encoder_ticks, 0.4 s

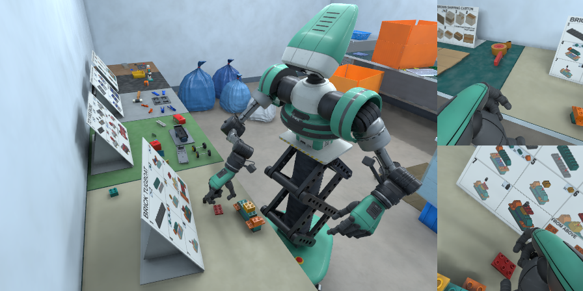R joints 53 13 -60 96 13 -89 73, 531 42 38, 2 13 -99, 98 -18 -1, 30, tips 16 16 107, 16 78 107, 6 44 74, -10 40 66, -22 39 60. L joints -17 29 53 132 70 -80 29, 372 398 154, 26 -55 -80, -91 -42 0, 33, tips 15 -14 125, 15 -80 125, 7 -44 74, -10 -40 66, -21 -40 59. Torso joints 232. Base. Camera 955 680 754, -46 -72 -51, -84 54 0
2650,2192,1366,3144,2195,1034,2875,30,16,16,107,16,78,107,6,44,74,-10,40,66,-22,39,60,1851,2375,2650,3550,2849,1135,2376,33,15,-14,125,15,-80,125,7,-44,74,-10,-40,66,-21,-40,59,232,0,0,2048

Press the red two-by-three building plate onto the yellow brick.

2645,2174,1361,3109,2165,1036,2908,30,16,16,107,16,78,107,6,44,74,-10,41,66,-21,39,60,1851,2375,2650,3549,2849,1135,2376,33,16,-14,124,15,-80,125,7,-44,74,-10,-40,66,-22,-40,58,232,0,0,2048
